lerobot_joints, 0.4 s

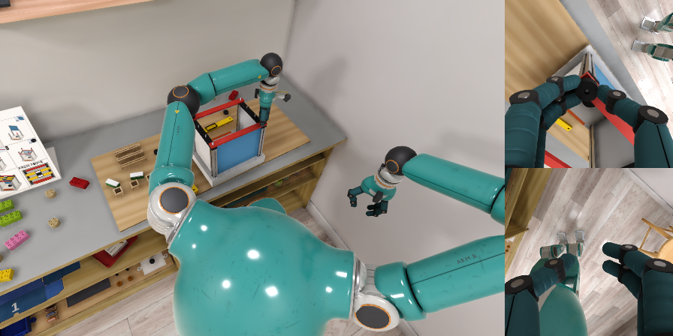R joints -18 139 36 130 127 -63 145, 298 -242 265, 3 1 -100, -6 -100 -1, 31, tips 0 -25 145, 12 23 147, -12 23 147. L joints 97 47 -70 72 -83 98 -123, 547 158 261, 0 0 -100, -98 -19 0, 16, tips 0 17 145, 12 -17 146, -12 -15 146. Torso joints 487. Base. Camera -240 -3 1001, 59 13 -79, 32 -94 8
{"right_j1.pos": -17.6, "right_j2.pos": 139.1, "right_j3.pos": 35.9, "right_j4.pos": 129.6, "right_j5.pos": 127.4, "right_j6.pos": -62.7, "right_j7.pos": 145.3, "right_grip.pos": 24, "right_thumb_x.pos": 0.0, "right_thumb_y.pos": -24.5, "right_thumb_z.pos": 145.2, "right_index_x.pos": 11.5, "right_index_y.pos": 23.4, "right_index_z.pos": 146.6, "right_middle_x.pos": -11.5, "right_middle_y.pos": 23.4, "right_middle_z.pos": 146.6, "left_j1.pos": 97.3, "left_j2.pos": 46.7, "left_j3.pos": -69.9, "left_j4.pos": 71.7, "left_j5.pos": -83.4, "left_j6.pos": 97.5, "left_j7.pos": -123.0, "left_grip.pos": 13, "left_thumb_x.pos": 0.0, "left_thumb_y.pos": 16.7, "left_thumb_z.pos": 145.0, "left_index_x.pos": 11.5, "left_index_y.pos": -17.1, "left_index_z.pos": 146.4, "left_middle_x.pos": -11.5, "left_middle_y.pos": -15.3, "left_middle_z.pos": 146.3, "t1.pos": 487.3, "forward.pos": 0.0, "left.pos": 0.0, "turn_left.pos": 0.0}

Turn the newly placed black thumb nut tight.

{"right_j1.pos": -17.7, "right_j2.pos": 139.1, "right_j3.pos": 35.9, "right_j4.pos": 129.6, "right_j5.pos": 127.4, "right_j6.pos": -62.6, "right_j7.pos": 145.2, "right_grip.pos": 24, "right_thumb_x.pos": 0.0, "right_thumb_y.pos": -23.8, "right_thumb_z.pos": 145.2, "right_index_x.pos": 11.5, "right_index_y.pos": 22.8, "right_index_z.pos": 146.3, "right_middle_x.pos": -11.5, "right_middle_y.pos": 22.9, "right_middle_z.pos": 145.9, "left_j1.pos": 97.0, "left_j2.pos": 46.6, "left_j3.pos": -69.4, "left_j4.pos": 71.6, "left_j5.pos": -83.7, "left_j6.pos": 97.8, "left_j7.pos": -132.1, "left_grip.pos": 0, "left_thumb_x.pos": 0.0, "left_thumb_y.pos": 4.0, "left_thumb_z.pos": 139.9, "left_index_x.pos": 11.5, "left_index_y.pos": -6.1, "left_index_z.pos": 142.4, "left_middle_x.pos": -11.5, "left_middle_y.pos": -6.4, "left_middle_z.pos": 143.2, "t1.pos": 487.5, "forward.pos": 0.0, "left.pos": 0.0, "turn_left.pos": 0.0}
